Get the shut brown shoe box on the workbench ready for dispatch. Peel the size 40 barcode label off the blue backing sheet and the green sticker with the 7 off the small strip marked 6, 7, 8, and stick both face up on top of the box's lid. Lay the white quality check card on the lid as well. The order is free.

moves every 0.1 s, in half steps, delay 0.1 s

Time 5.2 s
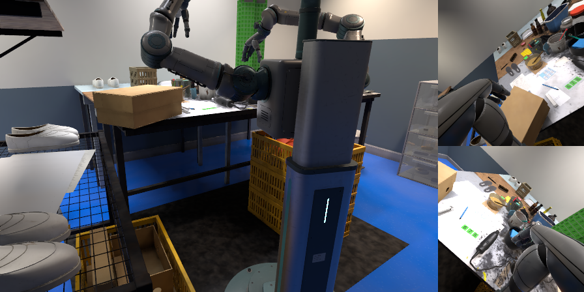C517 R542500611500600500439500579093t515490622i521603619m504605623r487605619l472601598e637467557 L462475552501600501561500421093t515510622i521397619m504395623r487394619l472398598e453491477

hold
R500496500 L500496500
R500488500e500488500 L500488500e500488500
R500476500e500474500 L500476500e500476500
R500464500e500464500 L500464500e500464500
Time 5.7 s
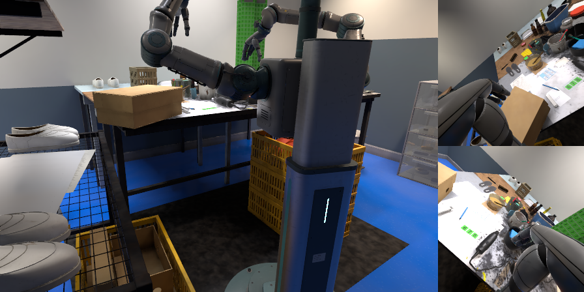C517 R542497611500600500439500579093t515490622i521603619m504605623r487605619l472601598e637464557 L462472552501600501561500421093t515510622i521397619m504395623r487394619l472398598e453488477

R500456500e498460499 L500456500e502456501
R500448500e497456498 L500448500e503452502
R500454500e498458499 L500454500e502456501
R500458500e500460500 L500460500e500460500
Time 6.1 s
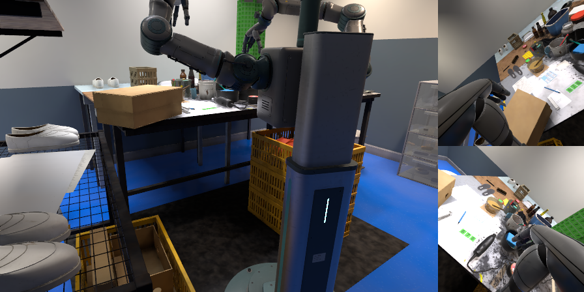C517 R542487611500600500439500579093t515490622i521603619m504605623r487605619l472601598e636455557 L462462552501600501561500421093t515510622i521397619m504395623r487394619l472398598e454478478

R500464500e502462501 L500464500e498464499
R500464500e502462501 L500462500e498462499
R500460500e500460500 L500460500e500460500
R500458500e500458500 L500458500e500458500
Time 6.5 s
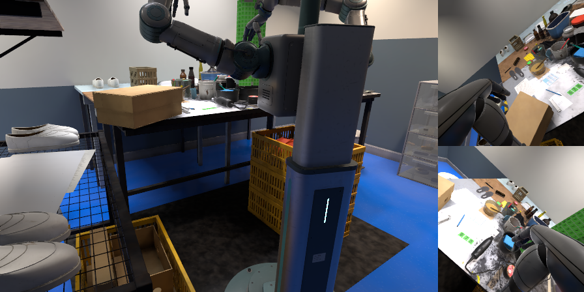C517 R542478611500600500439500579093t515490622i521603619m504605623r487605619l472601598e636447557 L462453552501600501561500421093t515510622i521397619m504395623r487394619l472398598e454470478

R500460500e500458500 L500460500e500460500
R500460500e500458500 L500460500e500460500
R500462500e500460500 L500462500e498462499
R500460500e500460500 L500460500e500460500
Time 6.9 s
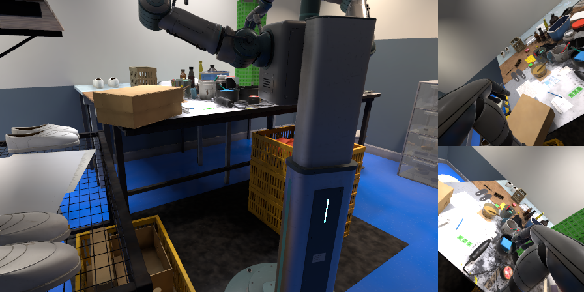C517 R542470611500600500439500579093t515490622i521603619m504605623r487605619l472601598e636437557 L462444552501600501561500421093t515510622i521397619m504395623r487394619l472398598e454461478

R500458500e500460500 L500458500e500458500
R500460500e500460500 L500460500e500460500
R500462500e500460500 L500462500e498462499
R500468500e502462501 L500468500e497466498
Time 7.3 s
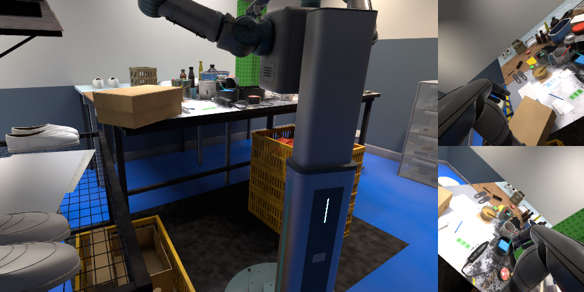C517 R542462611500600500439500579093t515490622i521603619m504605623r487605619l472601598e636431557 L463436552501600501561500421093t515510622i521397619m504395623r487394619l472398598e454454478

R500478500e503470502 L500478500e497474498
R500492500
hold
hold
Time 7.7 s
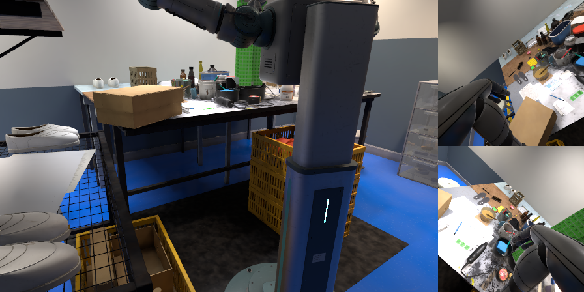C517 R542458611500600500439500579093t515490622i521603619m504605623r487605619l472601598e637425557 L462433552501600501561500421093t515510622i521397619m504395623r487394619l472398598e453449477

hold
hold
hold
R500498500 Lt514492502i501494498m500497500
Lt543468499i502483491m500486496r499494497l499499499
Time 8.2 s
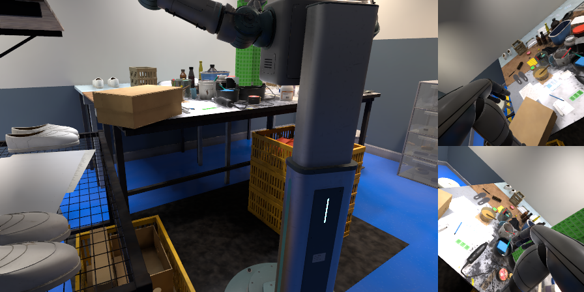C517 R542458611500600500439500579093t515490622i521603619m504605623r487605619l472601598e637425557 L463433552501600501561500421093t517509622i521396619m504395623r487394619l472398598e453449477

Lt559438484i504471481m500477491r498483491l497496498
Lt545416463i504472479m500467483r496473483l493490492
Lt502413453m500468478r496474480l490484485
Lt481441465m501482487l492488488
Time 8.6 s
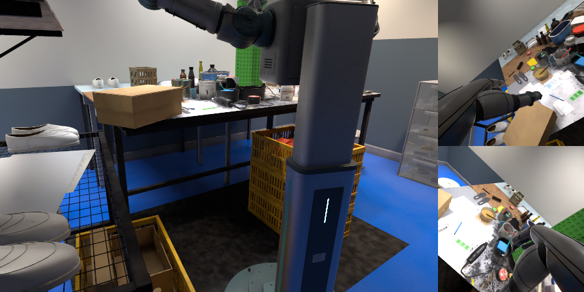C517 R542458611500600500439500579093t515490622i521603619m504605623r487605619l472601598e637425557 L463432552501600501561500421060t580441601i525367600m504366611r485374608l467392594e453449477

Lt481473484m501491491l495493492
Lt491495499i501503503m500502502
Lt494505508i502510510m500537521r501519514l500504504
Lt490512514i503518515m500591514r504567520l504532519
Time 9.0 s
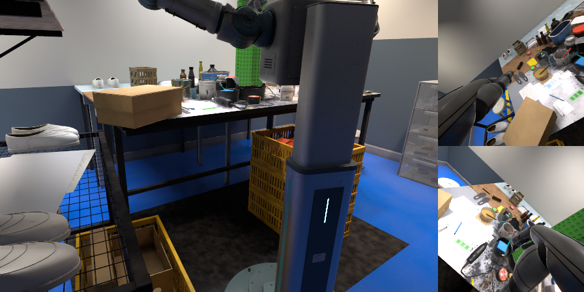C517 R542458611500600500439500579093t515490622i521603619m504605623r487605619l472601598e637425557 L463432552501600501561500421022t558400578i527366599m504360607r483365600l461382584e453449477

Lt481518516i502520514m501607480r507602491l514571510
Lt480518511i502512508m501580459r508590463l518581482
Lt483510505i500510505r505549455l513559464
Lt492506501i500506503r502514475l508524471
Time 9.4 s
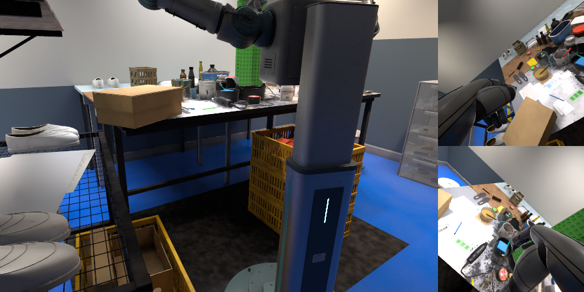C517 R542458611500600500439500579093t515490622i521603619m504605623r487605619l472601598e637425557 L463433552501600501561500421000t538417594i529384613m505466590r490467590l473460590e453449477

Lt497503501m500503489r501503487l506504489
Lt500503502r500502492l502501494
Ri499500500m500496501r500499500 Lt500502501r500501497l502500497
Ri497500500m500479500r500485503l500495503 Lt500501500r500501497l501500497
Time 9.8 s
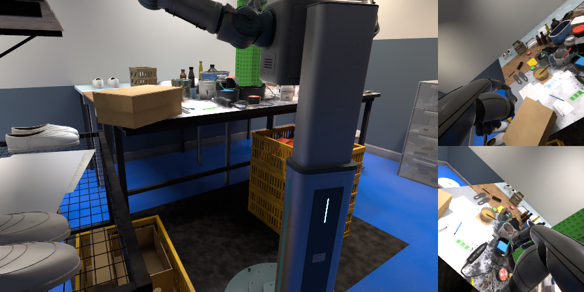C517 R542458611500600500439500579093t515490622i521603619m504605623r487605619l472601598e637425557 L462432552501600501561500421000t533422595i529389615m505471575r492474570l481471566e453449477

Ri496500500m501449487r500456498l502473507 Ll501500498
Ri495500500m502441471r503434474l506447497 Lr500500498
Rm502456469r504443459l509440476
Rr504469465l508458469
